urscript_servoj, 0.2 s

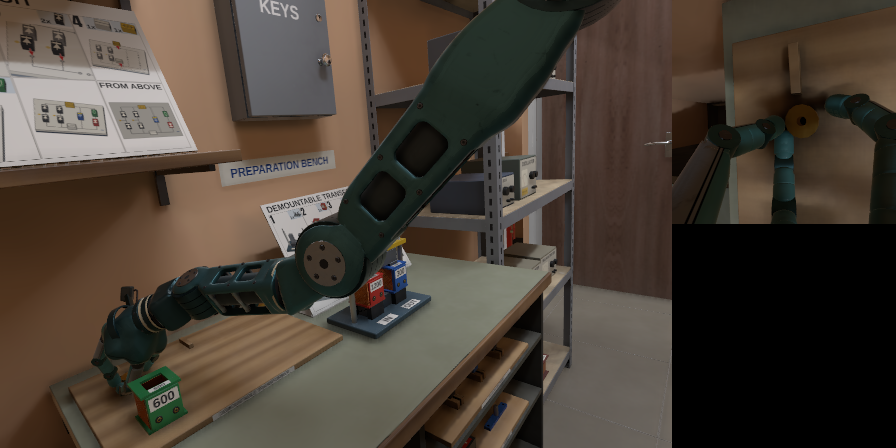R joints -12 37 45 64 -26 93, 718 184 851, 54 16 -83, -54 -68 -49, 29, tips 0 -8 153, 43 25 153, -8 5 153. Torso joints 700. Base. Camera 30 383 1203, 63 -75 -20, -78 -62 -11
servoj([-0.2053, 0.6376, 0.7859, 1.1162, -0.4537, 1.6195])
rq_move(206)
set_thumb([0.000, -0.008, 0.153])
set_index([0.043, 0.025, 0.153])
set_middle([-0.008, 0.005, 0.153])
set_torso([0.700])
set_base([0.000, 0.000, 0.0000])

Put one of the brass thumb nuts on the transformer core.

servoj([-0.2013, 0.6399, 0.7772, 1.1314, -0.4541, 1.6021])
rq_move(207)
set_thumb([0.000, -0.009, 0.153])
set_index([0.043, 0.026, 0.153])
set_middle([-0.008, 0.004, 0.152])
set_base([0.000, 0.000, 0.0003])
